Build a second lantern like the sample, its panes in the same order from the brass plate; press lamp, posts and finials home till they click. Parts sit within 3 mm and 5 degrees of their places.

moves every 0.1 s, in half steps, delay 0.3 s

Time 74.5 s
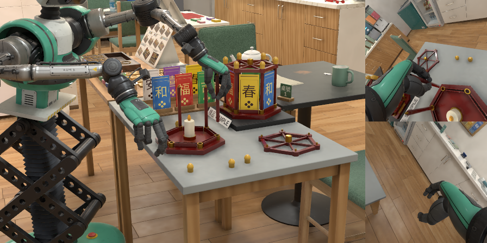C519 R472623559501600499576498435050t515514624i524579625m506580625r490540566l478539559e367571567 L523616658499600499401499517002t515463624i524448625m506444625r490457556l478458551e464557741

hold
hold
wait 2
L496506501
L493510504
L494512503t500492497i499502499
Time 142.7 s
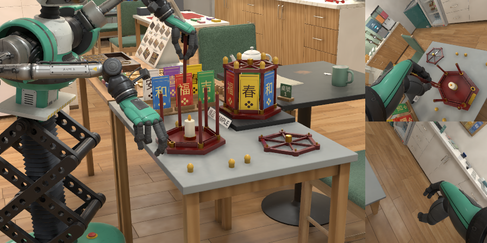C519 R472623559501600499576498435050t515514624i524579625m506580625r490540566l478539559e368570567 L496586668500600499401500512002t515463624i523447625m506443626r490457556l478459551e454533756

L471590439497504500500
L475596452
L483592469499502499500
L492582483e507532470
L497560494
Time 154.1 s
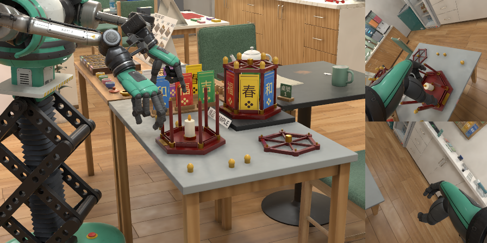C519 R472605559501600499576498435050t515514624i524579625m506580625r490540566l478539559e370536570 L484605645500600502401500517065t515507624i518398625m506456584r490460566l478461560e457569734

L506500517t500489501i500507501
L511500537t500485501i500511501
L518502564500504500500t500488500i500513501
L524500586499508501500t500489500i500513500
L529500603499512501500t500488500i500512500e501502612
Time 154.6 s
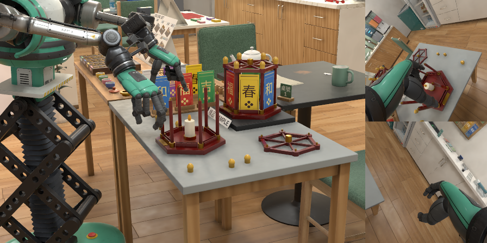C519 R472605559501600499576498435050t515514624i524579625m506580625r490540566l478539559e370535570 L484605646500600502401500517064t515506624i515398625m506456575r490460566l478461560e457569735

L531498610499514501500t500486500i500511500e494496619
L532498615500518500500t500488500i500512500
L532498615501520501500t500491500i500512500
L533496613501524501500t500492500i500512500
L532496615499526501500t500492500i500505500
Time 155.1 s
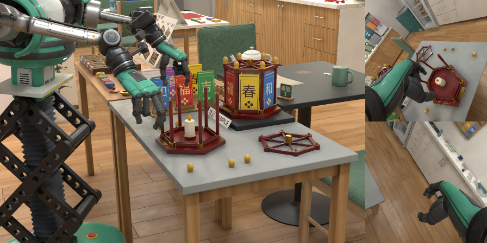C519 R472605559501600499576498435050t515514624i524579625m506580625r490540566l478539559e370535570 L490605667500600501403500524033t515486625i515419625m506456575r490460566l478461560e458570757

L532496615499526501500t500497500i500506500e447482609
L532496615499528501500t500499500i500502500
L533496613500530500500t500496499i500507499m500500499r500500499
L532496615500532500500t500498500i500502500m500500499r499500500
L533496616499532501500t500496499i500504499
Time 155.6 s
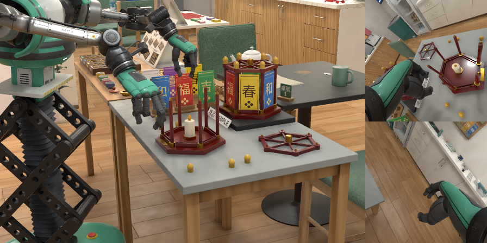C519 R472605559501600499576498435050t515514624i524579625m506580625r490540566l478539559e370535570 L499605696500600500410500544013t515473625i515432626m506456575r490460566l478461560e449568787

L533498616499532501500t500500501i500499500m500500501
L533500616499534501500t500501500
L532500615500536500500t500501500r501500500
L533502613499538499500
L532506612500538500500
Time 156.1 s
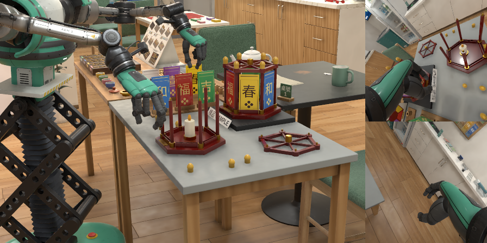C519 R472605559501600499576498435050t515514624i524579625m506580625r490540566l478539559e370535570 L506604721500600500423500564008t515470624i516438625m506457574r490460566l478461560e434564804

L532510612500538500500e500498500
L531516608500538500500e511500492
L525522591499532499500
L519530568500526500500
L511532540501516499500
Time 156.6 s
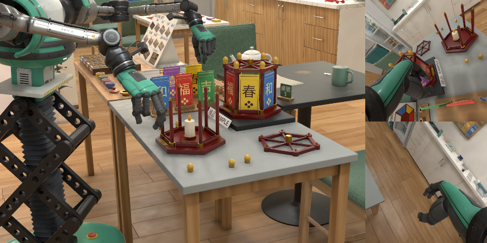C519 R472605559501600499576498435050t515514624i524579625m506580625r490540566l478539559e370535570 L515605752500600499449501586009t515471624i516436625m506457575r490460566l478461560e429563809

L504530518
L500520506
hold
hold
hold
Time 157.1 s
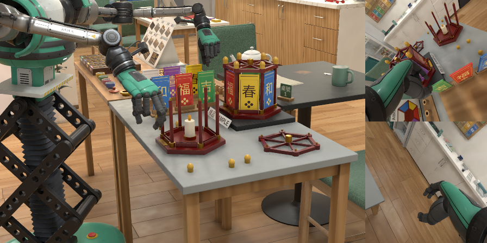C519 R472605559501600498576498435050t515514624i524579625m506580625r490540566l478539559e370535570 L520611767501600498466502594009t515471624i516436625m506457575r490460566l478461560e433565806

hold
L497512500501502501500
L496526499
L496540499
L499544499500502500500
L500538500
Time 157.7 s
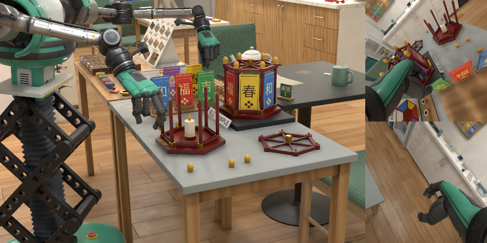C519 R472605559501600499576498435050t515514624i524579625m506580625r490540566l478539559e370535570 L520614768501600499467501594009t515471624i516436625m506457575r490460566l478461560e433565806

L500528500
hold
hold
hold
Lt500495500i500504500
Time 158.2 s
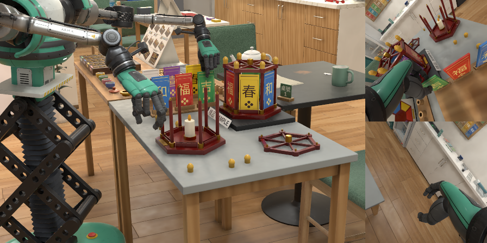C519 R472605559501600498576498435050t515514624i524579625m506580625r490540566l478539559e370535570 L519623768500600499468501595009t515471624i516436625m506457575r490460566l478461560e433568805

hold
Li500504500
Lt500496500i500504500
Lt500496500i500504500
Lt500496500i501505500
Lt500496500i501505500
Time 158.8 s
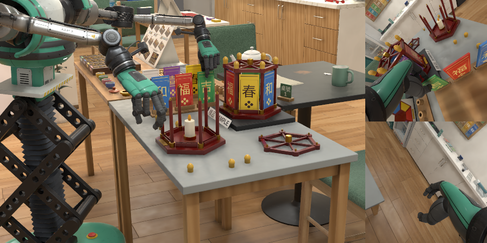C519 R472605559501600498576498435050t515514624i524579625m506580625r490540566l478539559e370535570 L519623768501600499468501595003t515466624i516440625m506457575r490460566l478461560e433569805

Lt500496500i501505500
Lt500498499i500503499m500500499
Lt501493497i501507497m500500497r500500498l501500498
Lt501492497r500500497
Lt500491497i501508497m500500497l501500497
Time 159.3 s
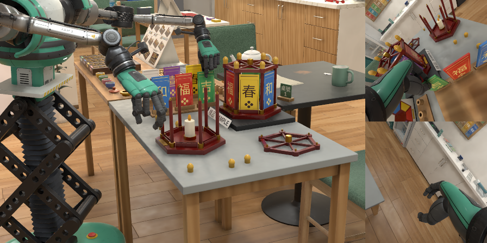C519 R472605559501600498576498435050t515514624i524579625m506580625r490540566l478539559e370535570 L519623768501600499468501595000t515462625i516445626m506457575r490460566l478461560e433569805

Lm500500497r500500497
Lm500500497r500500497l500500498
Lt501492498m500500497l500500498
L500498500m500500497r500500497l500500498
L500482500
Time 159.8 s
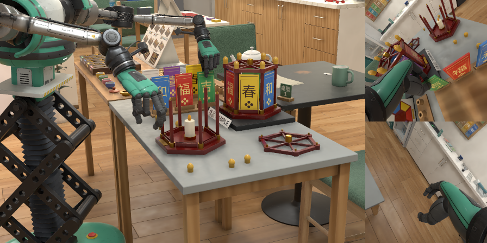C519 R472605559501600498576498435050t515514624i524579625m506580625r490540566l478539559e370535570 L519623768501600499468501595000t515462624i516446625m506456570r491460562l479461556e433569805

L500462500m500500497r499499498l500499498
L500442500
L500428500
L499408496m500499498r500499499l500499498
L499392490e507466501
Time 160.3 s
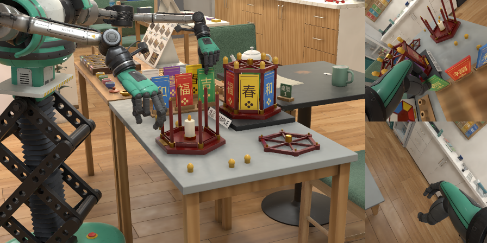C519 R472605559501600498576498435050t515514624i524579625m506580625r490540566l478539559e370535570 L519619768501600499468501595000t515461624i516446625m506456566r490460559l479460553e433568805

L497384483500502500500e511464497
L496382473500504500500r500499499e518468490
L493386459499508501500e523474483
L493392448499510501500e530472476
L490400433500512500500e531474472
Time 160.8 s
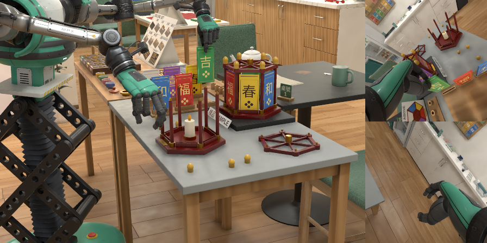C519 R472605559501600498576498435050t515514624i524579625m506580625r490540566l478539559e370535570 L519594765501600499468501595000t515461624i516446625m506455564r490459558l478459551e434561806

L486410421501512501500e534474466
L482426408501516501500e536476462
L482440399499518501500
L481456390499518501500
L479468385500520500500
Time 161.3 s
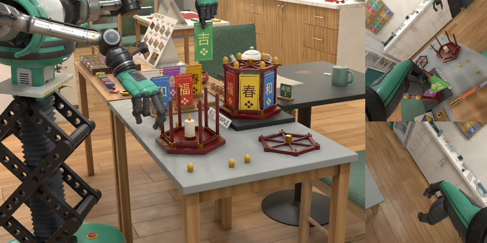C519 R472605559501600498576498435050t515514624i524579625m506580625r490540566l478539559e370535570 L516569750500600500477501597000t515461624i516446625m506455563r490458557l478459551e441554800

L479482383500520500500
L478494381499520499500e531492449
L478506381499520499500
L478514384499520499500
L478526387499520501500
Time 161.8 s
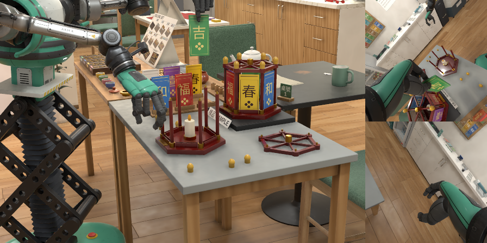C519 R472605559501600498576498435050t515514624i524579625m506580625r490540566l478539559e370535570 L511561722500600499494501600000t515461624i516446625m506455563r490458557l478459551e450551787

L479534391499518501500
L482542405499516501500
L485542422499514499500
L490538450e504510479
L494528475499504499500e500506494
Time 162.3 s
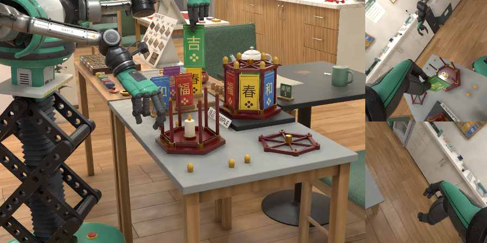C519 R472605559501600498576498435050t515514624i524579625m506580625r490540566l478539559e370535570 L506565696500600499510501600000t515461624i516446625m506455563r490458557l478459551e457552772

L499514493e500504500
hold
hold
hold
hold
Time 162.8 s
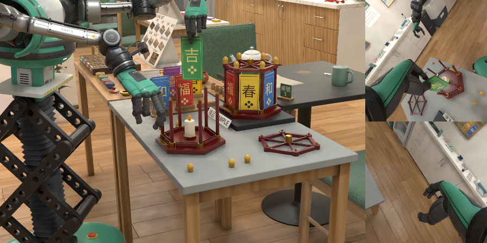C519 R472605559501600498576498435050t515514624i524579625m506580625r490540566l478539559e370535570 L504574684500600499517501599000t515461624i516446625m506455563r490458557l478459551e459554766

L496508501500496500500
L496518501501492499500
L496528501
L499534501500496500500
L500544500500498500500
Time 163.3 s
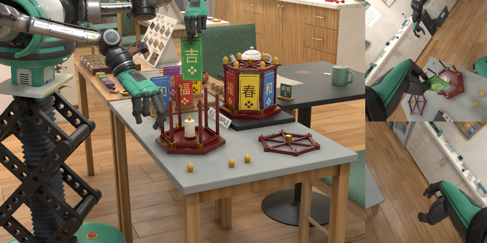C519 R472605559501600499576498435050t515514624i524579625m506580625r490540566l478539559e370535570 L503575684500600499515501599000t515461624i516446625m506455563r490458557l478459551e459555766

L500556500
L500578500
L497596500
L499606501e489542511
L499604501e489538508
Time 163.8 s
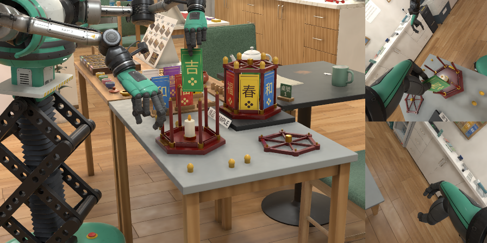C519 R472605559501600499576498435050t515514624i524579625m506580625r490540566l478539559e370535570 L503584684501600499512501599000t515461624i516446625m506455563r490458557l478459551e458560769

L499586501
L497566500
L499542499
L499528499
L500514500
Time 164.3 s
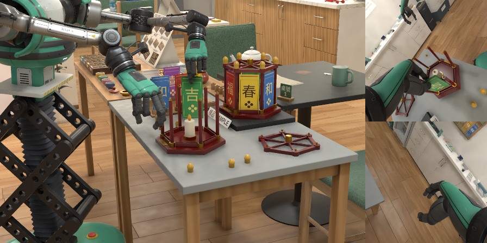C519 R472605559501600498576498435050t515514624i524579625m506580625r490540566l478539559e370535570 L503610684500600499512501599000t515461624i516446625m506455563r490458557l478459551e455570771

hold
hold
hold
hold
L500500500
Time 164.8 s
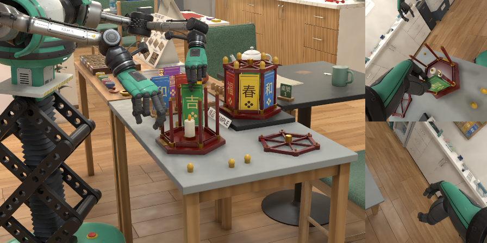C519 R472605559501600498576498435050t515514624i524579625m506580625r490540566l478539559e370535570 L503615684501600499512501599000t515461624i516446625m506455563r490458557l478459551e454573771

L501502499
L501504499
L500504500t502492498i501507498
L500506500
L500510500
L499512499
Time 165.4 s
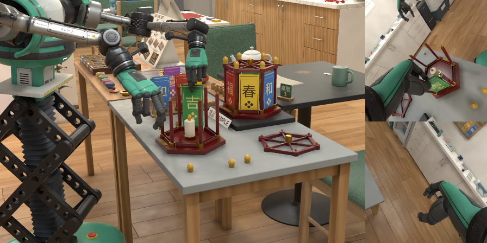C519 R472605559501600498576498435050t515514624i524579625m506580625r490540566l478539559e370535570 L503616684501600499512501599000t515461624i516446625m506455563r490458557l478459551e454573770

L499516501
L500514500
L501508501
hold
hold
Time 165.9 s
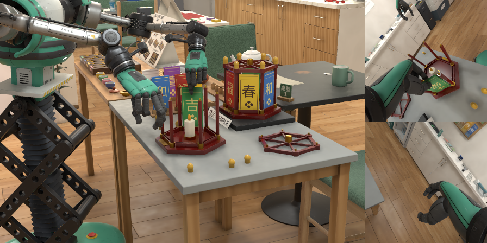C519 R472605559501600499576498435050t515514624i524579625m506580625r490540566l478539559e370535570 L503618684501600499512501599000t516461625i516445626m506455563r490458557l478459551e454574770

hold
L499502501500496500500
L499506501500492500500
L499508501
L500506500
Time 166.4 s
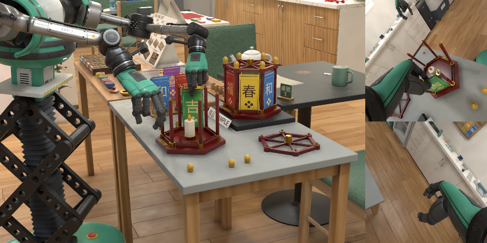C519 R472605559501600498576498435050t515514624i524579625m506580625r490540566l478539559e370535570 L503619684501600499512501599000t516461625i516445626m506455563r490458557l478459551e454575770

hold
Lt501494498i501506498
Lt500498499i500502499
Lt500501500i500499500
Lt500501500
Lt501502500i500498500
Lt501502500i500497500
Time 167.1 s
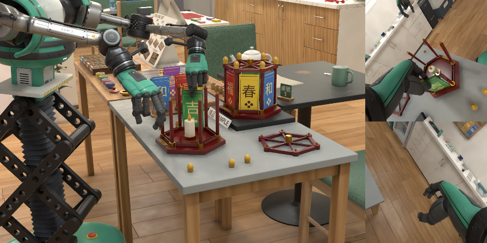C519 R472605559501600499576498435050t515514624i524579625m506580625r490540566l478539559e370535570 L503620684501600499508501600000t515461624i516445626m506455563r490458557l478459551e454575771

Lt500505500i499495500m500500502r500500501l500501501
Lt499504500m500501505r500500503l500501504
Lt500502500m500500505r500501503l500501503
Lm500501506r500503504l501501505
Li500501500m500501505r500503504l501501504
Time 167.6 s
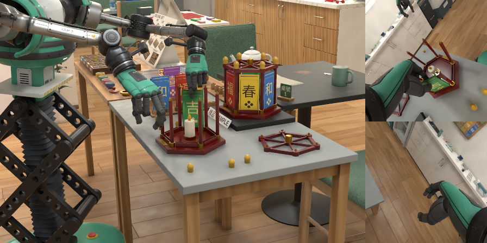C519 R472605559501600498576498435050t515514624i524579625m506580625r490540566l478539559e370535570 L503621684501600499508501600003t515466625i516441626m506455565r490458557l478459552e454575771

Lm500501504l501501504
Lm500500502r500500502l500500502
Lm500500502
Lr500499501l500500501
Lr500499501
Lr500499501
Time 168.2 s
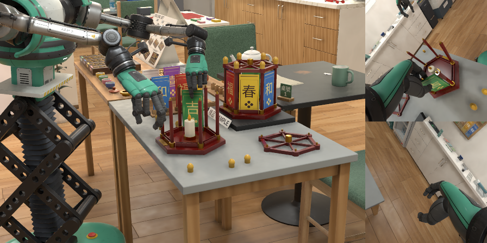C519 R472605559501600498576498435050t515514624i524579625m506580625r490540566l478539559e370535570 L503621684501600499508501600004t515467625i515440626m506457573r490461563l479461558e454575771

Lr500499501
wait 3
L500500503
hold
L501500504
L500498503
hold
hold
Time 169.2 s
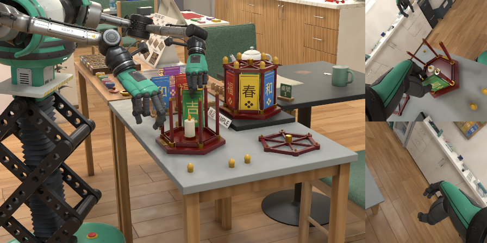C519 R472605559501600499576498435050t515514624i524579625m506580625r490540566l478539559e370535570 L503621684501600499508501600003t515467625i515440626m506457574r490460566l479461560e453575771

L500500500
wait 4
L499500499
L499500496
hold
hold
hold
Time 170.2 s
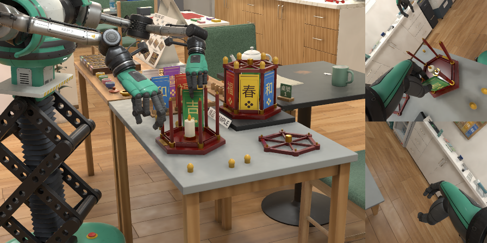C519 R472605559501600498576498435050t515514624i524579625m506580625r490540566l478539559e370535570 L503621684501600499508501600003t515467625i515440626m506457574r490460566l479461560e453575771

hold
hold
hold
hold
L500480500t500504500i500496500
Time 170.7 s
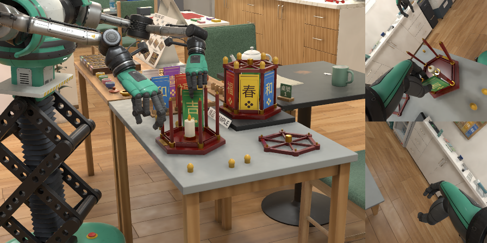C519 R472605559501600498576498435050t515514624i524579625m506580625r490540566l478539559e370535570 L503621684501600499508501600003t515467625i515440626m506457574r490460566l479461560e453575771

L500458500
L500440503
L499438513500498500500e506468514
L497448534500494500500
L494462562500490500500
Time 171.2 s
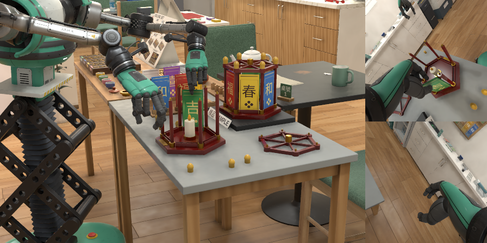C519 R472605559501600499576498435050t515514624i524579625m506580625r490540566l478539559e370535570 L503616684501600499508501600008t515470625i516437626m506457574r490460566l479461560e454574771

L490476589500486500500
L488482607500482503500
L488488616500480503500
L488492619500482503500
L488498619500482500500
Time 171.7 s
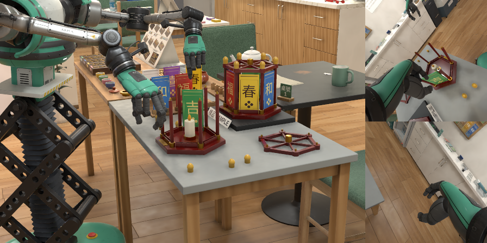C519 R472605559501600499576498435050t515514624i524579625m506580625r490540566l478539559e370535570 L502606698501600499500501600009t515471625i516436626m506457574r490460566l479461560e451569782

L488500619500480500500e429478576
L488504619501480501500e429472568
L488506619500482503500
L487512617500482503500
L487516612500482500500
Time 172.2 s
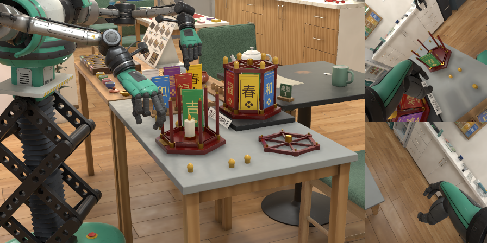C519 R472605559501600499576498435050t515514624i524579625m506580625r490540566l478539559e370535570 L499604727501600499483501599009t515471625i516436626m506457574r490460566l479461560e435566803

L490522595500484500500
L491526576501488501500
L496528547501492501500
L498528521
L499518504
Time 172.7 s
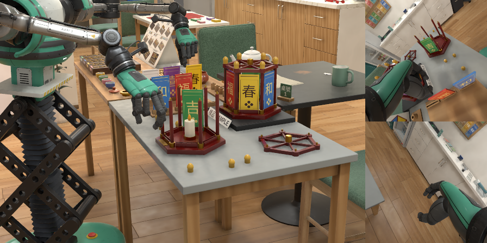C519 R472605559501600499576498435050t515514624i524579625m506580625r490540566l478539559e370535570 L497608754501600499469502595009t515471625i516436626m506457574r490460566l479461560e418559816

L500508500
hold
hold
hold
hold
hold
